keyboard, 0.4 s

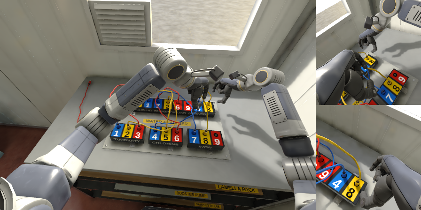R 284 482 502, -35 94 -3, -8 0 100, 39, tips 15 10 114, 15 84 116, 6 43 74, -10 41 66, -21 39 60. L 160 373 354, 27 94 -18, -56 0 -83, 17, tips 17 -24 106, 17 -70 108, 7 -44 74, -10 -41 66, -22 -39 59. Base. Camera 1386, 0 73 68, 100 0 0

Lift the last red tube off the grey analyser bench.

R> d5 r32 w1 L> a83 r9 w26 i4 e5 j3
